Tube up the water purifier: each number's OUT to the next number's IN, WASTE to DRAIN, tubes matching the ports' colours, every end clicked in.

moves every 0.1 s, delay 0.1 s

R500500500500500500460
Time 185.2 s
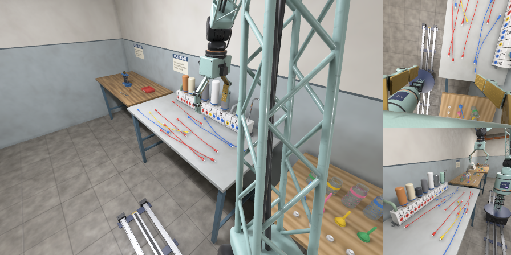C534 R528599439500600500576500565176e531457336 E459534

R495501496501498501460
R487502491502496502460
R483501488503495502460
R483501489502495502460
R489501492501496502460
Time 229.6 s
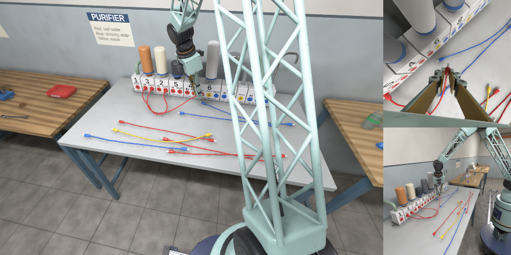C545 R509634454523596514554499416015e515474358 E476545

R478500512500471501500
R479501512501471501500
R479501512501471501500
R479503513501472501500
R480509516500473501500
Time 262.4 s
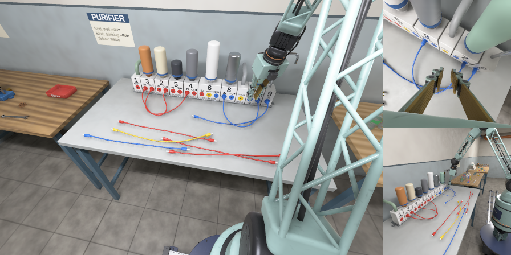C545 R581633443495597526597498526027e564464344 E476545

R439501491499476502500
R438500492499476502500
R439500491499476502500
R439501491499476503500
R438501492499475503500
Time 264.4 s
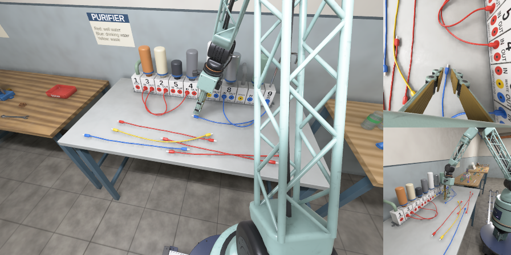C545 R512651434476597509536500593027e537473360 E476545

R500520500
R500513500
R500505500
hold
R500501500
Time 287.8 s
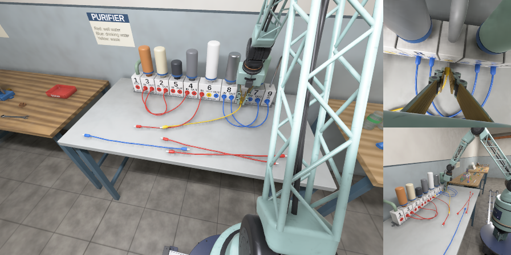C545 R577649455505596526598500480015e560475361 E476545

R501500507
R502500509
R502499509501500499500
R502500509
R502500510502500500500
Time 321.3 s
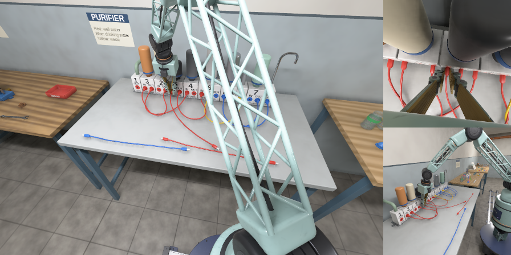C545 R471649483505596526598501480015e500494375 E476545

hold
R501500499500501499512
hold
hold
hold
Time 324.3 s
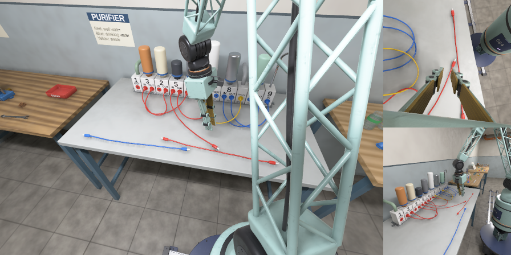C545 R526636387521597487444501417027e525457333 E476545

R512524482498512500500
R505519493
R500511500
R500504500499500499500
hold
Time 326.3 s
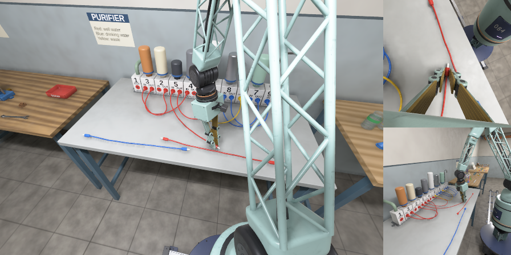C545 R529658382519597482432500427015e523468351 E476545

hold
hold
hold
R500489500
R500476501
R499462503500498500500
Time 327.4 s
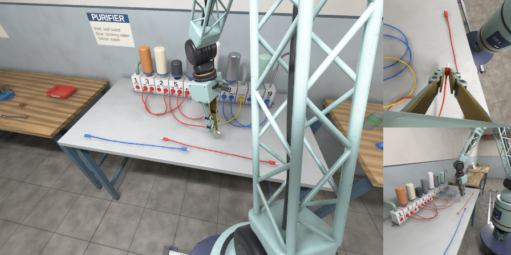C545 R526635391522597487452499412015e524459335 E476545

R486498538501472499500
R487500537501471500500
R487501537502471500500
R487501538502471501500
R487500538502471501500
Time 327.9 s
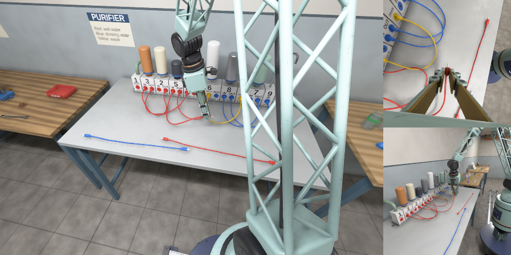C545 R519634411526596499503498400015e519462340 E476545

R488500537502471501500
R487501537502471501500
R487500537502472500500
R488500538502472500500
R488501538501471501500
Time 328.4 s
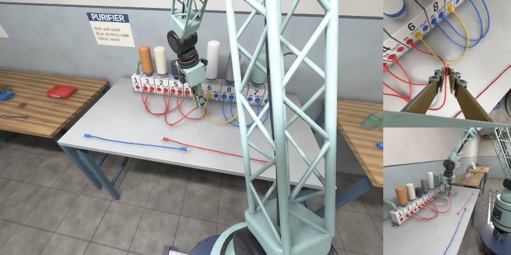C545 R512634431523597513553499416015e517466345 E476545

R488501538502471501500
R488500538502471501500
R489501539502471501500
R489505540501472501500
R490511539502475501500
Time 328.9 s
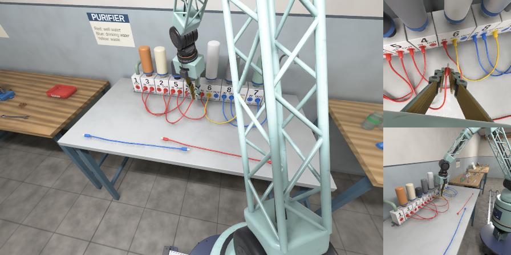C545 R506635452513597522589499455015e518471354 E476545

R493517537502478501500
R498525530502486501500
R501529522
R502525516
R503516514
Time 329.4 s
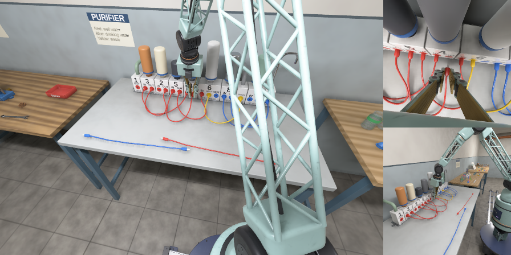C545 R504646468506597524598500479015e519481367 E476545

R502508508
hold
hold
hold
R501500504500499500500
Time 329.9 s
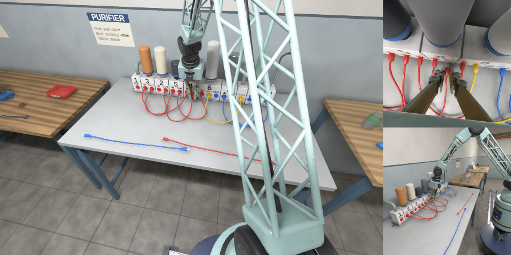C545 R505649470505596526598500479015e519483369 E476545

R502500508499499500500
R502500509
R502500509
R502500509501500500500
R502500511502500500500
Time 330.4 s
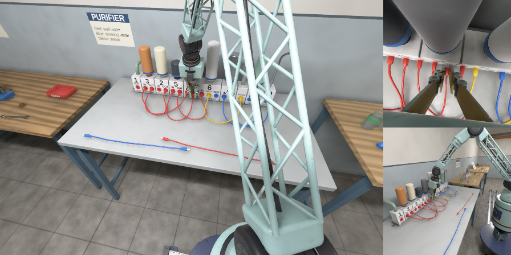C545 R506649474505597524598500480015e520485371 E476545

R502500513503500500500
R502500514504500500500
R502500516505500499500
R503500517
R502500514
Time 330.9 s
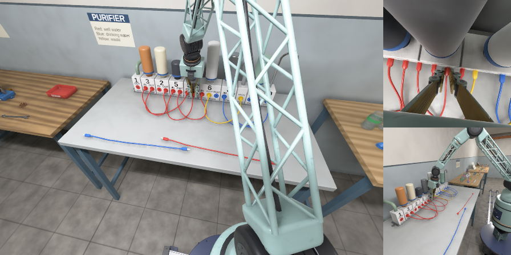C545 R506649477505597525598500480015e520486373 E476545

R502500513
R501500510504500500500
R501500506503500500500
R500500502502500500500
R500500500501500500500
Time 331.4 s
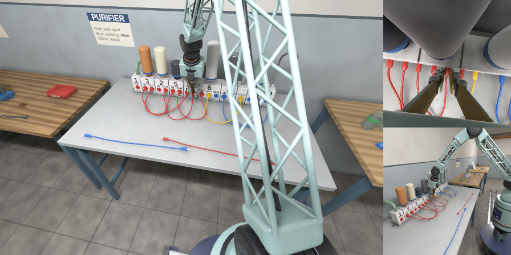C545 R506649476505597525598500480015e520485372 E476545

R501500499
hold
hold
R500500499500501500512
hold
hold
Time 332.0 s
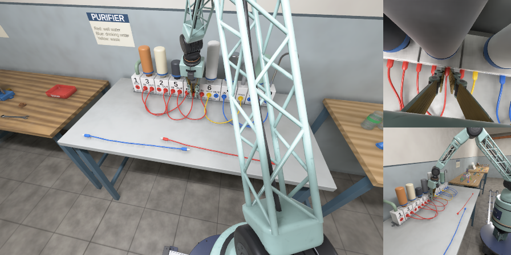C545 R506649476504597525598501480015e520485372 E476545

hold
R500499500
hold
R500494499
R499484495
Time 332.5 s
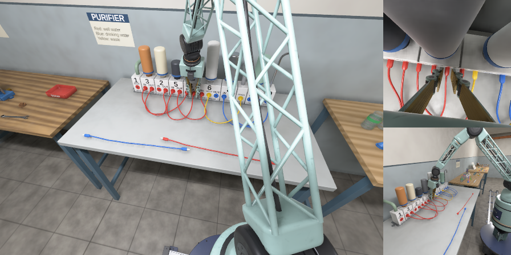C545 R506649476505597525598500480027e520484371 E476545

R496473487500497500500
R492468477500493500500
R488472465499487499500
R484481456499480499500
R481490450499475500500
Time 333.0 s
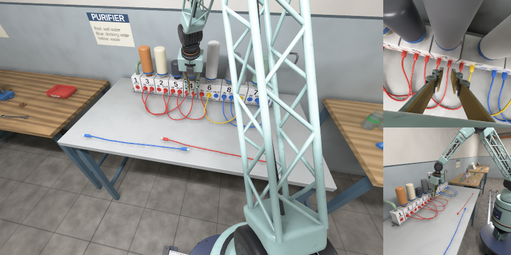C545 R502635464502596527600500495027e521472355 E476545

R480495447499472501500
R479499447498472501500
R480501448497472500500
R480501449497472500500
R480500451498473501500
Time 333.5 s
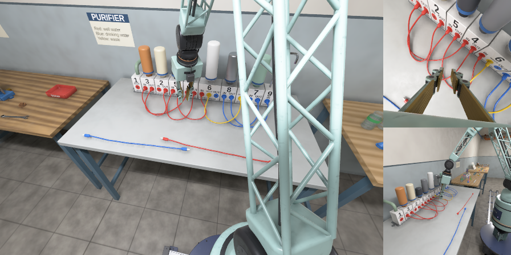C545 R491633436489596525590498544027e521461339 E476545

R480501451497474501500
R479501450497473501500
R478501448497471501500
R478503447498470500500
R479508450498472500500
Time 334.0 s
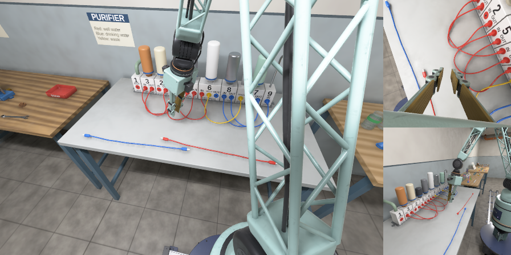C545 R479633409479596517556498583027e519456328 E476545

R481517456497476501500
R486523466497481501500
R492524482497489501500
R497519493
R500511500498499501500
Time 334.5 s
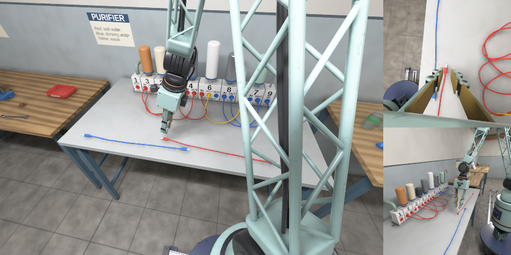C545 R472643391476597508526499596027e514459332 E476545

R500503500
hold
hold
R500511500
R500521500
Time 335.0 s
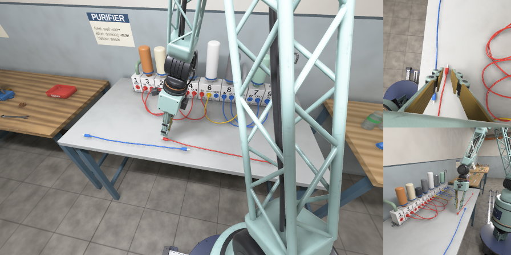C545 R471645391475597507526500597027e514460334 E476545

R500527500
R501525499
R501521500
R501513500
R500505499
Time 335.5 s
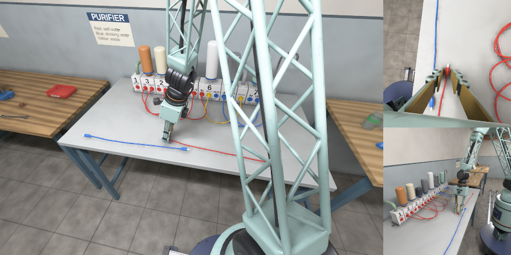C545 R472658391475597506526500597027e510467345 E476545

hold
hold
R500501500500500500490
R500501500500500500490
R500501500500500500490
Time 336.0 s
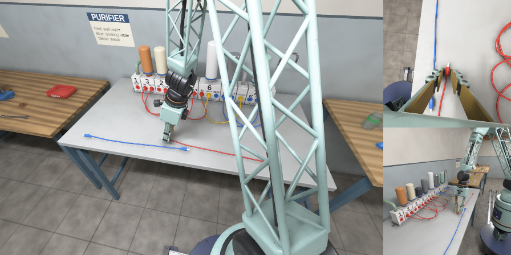C545 R472658391475597507526500597027e510467345 E476545

hold
R500500500500500500483
hold
hold
hold
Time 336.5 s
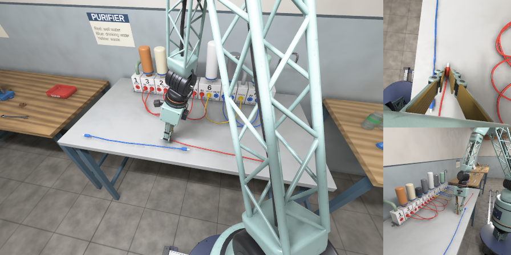C545 R472658391475597507526500597015e510467345 E476545

hold
hold
R499489500
R499476501
R498464503500502500500
R494460508500504500500
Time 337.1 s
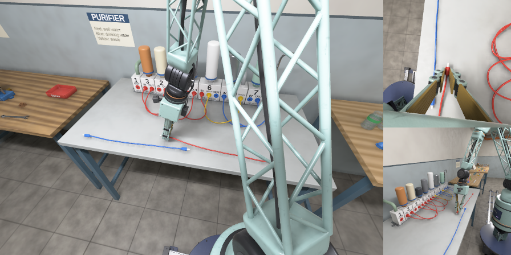C545 R471649392475597508527499596015e513462336 E476545

R486462518499509500500
R478469530499514500500
R473481538500517500500
R471490540501519501500
R468496542502520502500
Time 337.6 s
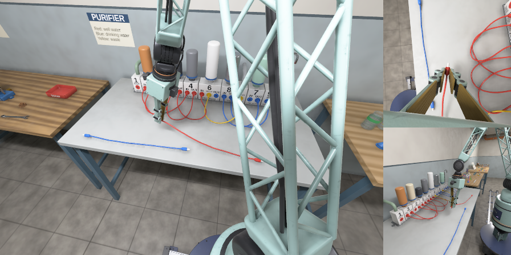C545 R460635407479597512551501586015e510460332 E476545

R468499543502521501500
R468500542502521501500
R467501542502521501500
R467501543502521501500
R466501545502522501500
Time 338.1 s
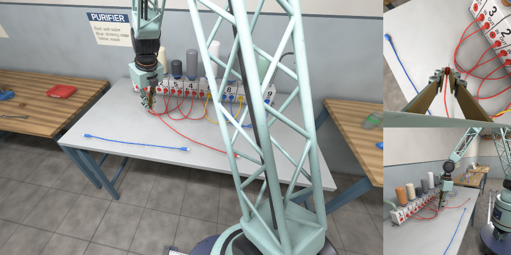C545 R444634431485597519580501560015e498469342 E476545

R466501547503523501500
R464501547503523501500
R463502549503523501500
R463502550503524501500
R463502550503524501500
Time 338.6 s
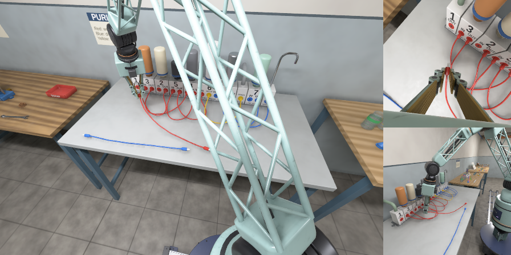C545 R425634457496597523598500520015e482485356 E476545

R465504548503522501500
R468507547503521501500
R472512543503518501500
R478517539503514501500
R487525530503509501500
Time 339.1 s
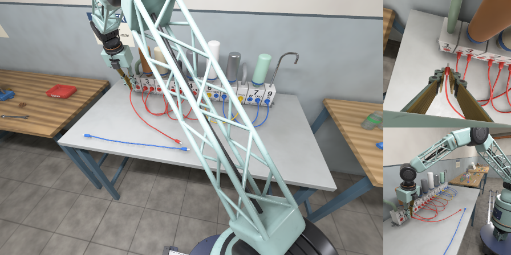C545 R410638481505597524599499483015e468510372 E476545

R496531522503504501500
R501527517
R502519514
R502510508
hold
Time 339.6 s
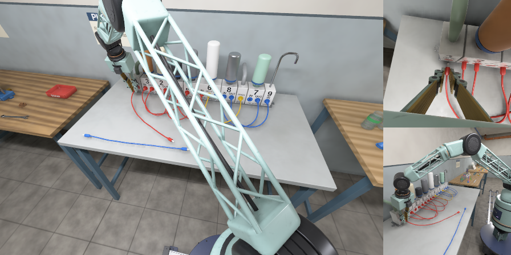C545 R409649490506597526598500480015e465520378 E476545

hold
hold
hold
R500500504499500500500
R501499508
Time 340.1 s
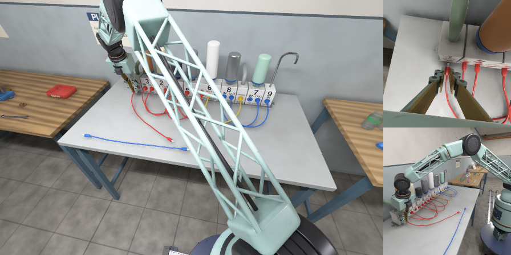C545 R409649490505596526598500480015e465520379 E476545

R502500509
R502500509
R502500509
R502500511
R502500513503500500500
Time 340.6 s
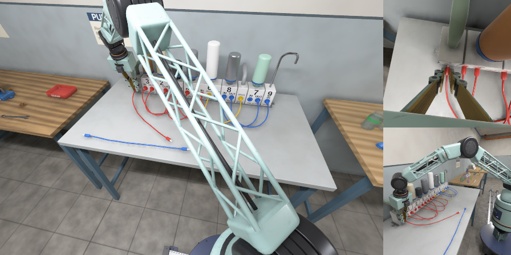C545 R410649494506597524598499480015e466525382 E476545

R502500514504500500500
R502500515505499500500
R502500517505499500500
hold
R502500514
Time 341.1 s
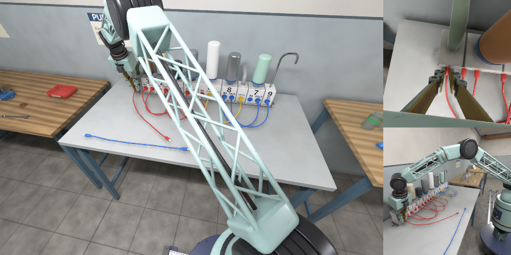C545 R411649496506597525598499479015e465526383 E476545

R502500509503499501500
R501500505502499501500
R500500502501500501500
R500500500500500500500
R501500500
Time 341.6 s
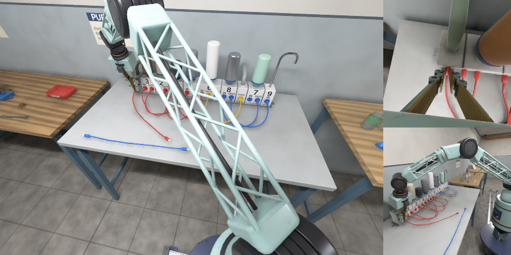C545 R410649495505597525598500480015e466524382 E476545

hold
hold
R501500500500500500512
hold
hold
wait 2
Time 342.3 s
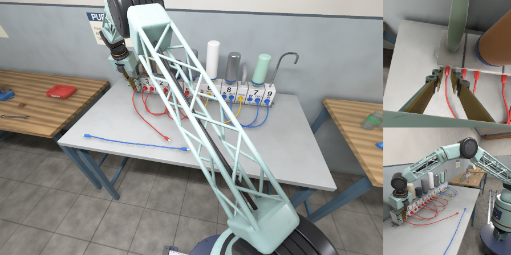C545 R410649495505597525598500480027e466524382 E476545

hold
R499494498
R499484495
R501474488500503500500
R505469479500507500500
R511470469500513500500
R518478461499520499500
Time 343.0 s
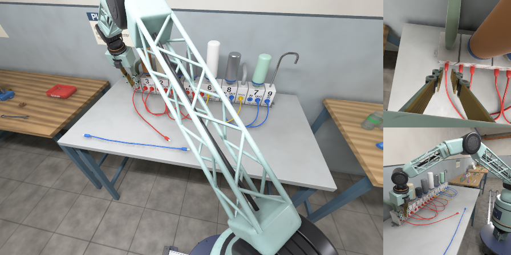C545 R412638489506596526596501473027e468511374 E476545

R523489456498525499500
R526496455498528499500
R527498455498529499500
R527500456498528498500
R527500456498528498500
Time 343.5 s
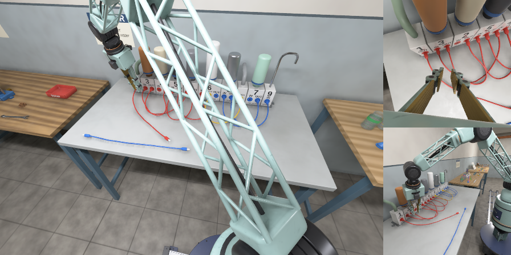C545 R424633465516596521573503432027e472495361 E476545

R527500456497528499500
R527500456497528499500
R528501457497528499500
R528501456497529499500
R528500457497529499500
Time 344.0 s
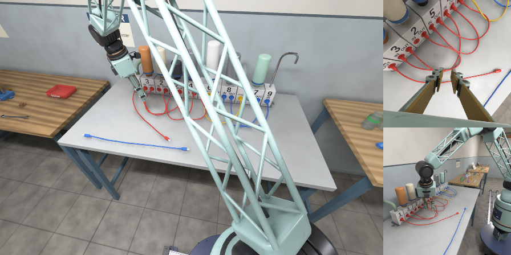C545 R439633441523597510530503405027e478485353 E476545

R527500457497528499500
R528500456497528499500
R528500456498528499500
R528500456498529499500
R528502457497528499500
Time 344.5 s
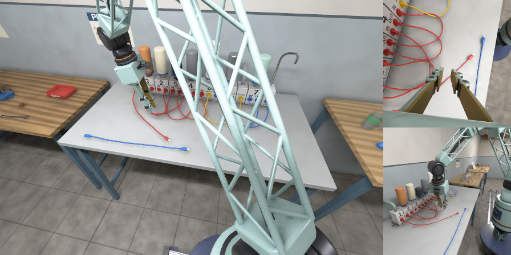C545 R454633417524597497478503402027e486475345 E476545

R529504457497528500500
R527511460497527500500
R523519465497523499500
R516524476497516499500
R508522488498508499500
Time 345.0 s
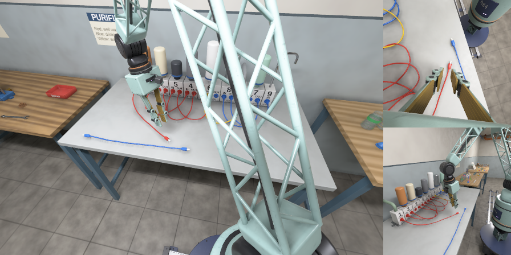C545 R467639396520597485437501423027e493470342 E476545

R502516497
R499508500
hold
hold
hold
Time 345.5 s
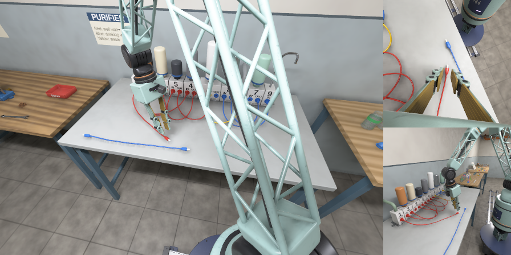C545 R468644395520597483433500425027e492472345 E476545

R500511500500499500500
R500521500500497500500
R500527499500496500500
R500525499500496501500
R500520499
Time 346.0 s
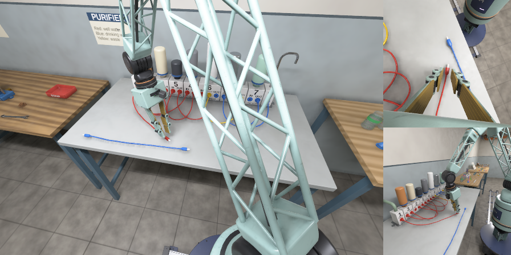C545 R468653394520596483437500423027e488477350 E476545

R500514500501499500500
R500506500
hold
hold
R500501500500500500473
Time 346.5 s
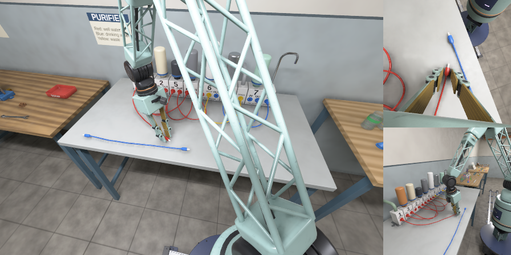C545 R468658394520597484438500421027e487479351 E476545

hold
hold
hold
hold
hold
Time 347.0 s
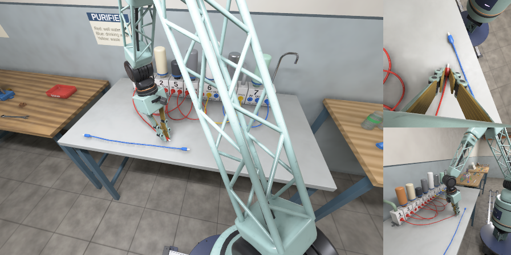C545 R468658394521597484438500421015e487479351 E476545

hold
hold
R500489500
R500477501
R499463503500498500500
R498458507499495500500
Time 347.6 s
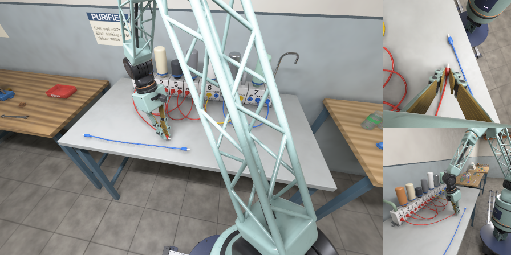C545 R468651395520597485438501421015e490474346 E476545

R494460517499487500500
R490468529499479499500
R488481535499475498500
R488492537500473499500
R488499538501472500500
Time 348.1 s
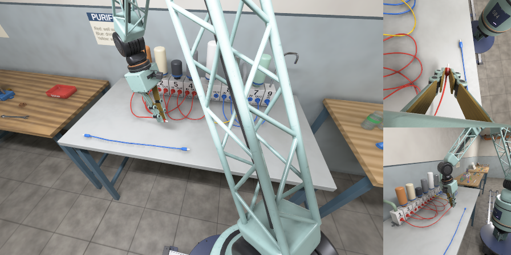C545 R464635408524597490467499405015e490473344 E476545

R488500538502472500500
R488501538502472500500
R488501538502472500500
R488501538502472501500
R489502537502472501500
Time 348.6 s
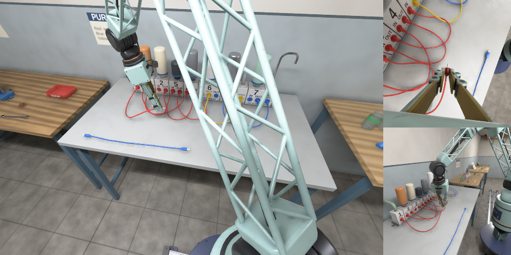C545 R458634428526597503518498402015e486478350 E476545

R489501538502472501500
R489501538502472501500
R489501538502471500500
R489501538502472500500
R489500538502472501500
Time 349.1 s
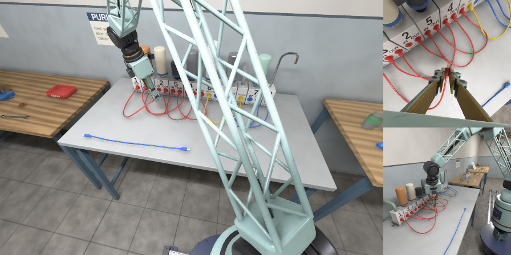C545 R452634448521597515565498424015e485483355 E476545

R489502538502472501500
R489503539502472501500
R490506541502473501500
R492512540502475501500
R494519536502479502500
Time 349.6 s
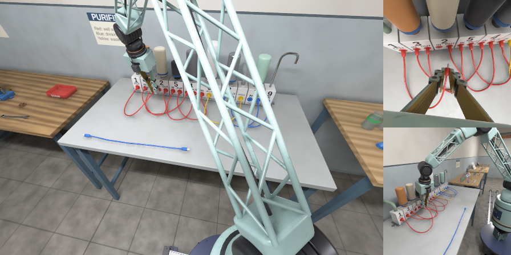C545 R446636469510597523594498465015e486490365 E476545

R498526528502487501500
R502529521
R503525516
R503516514
R502508508
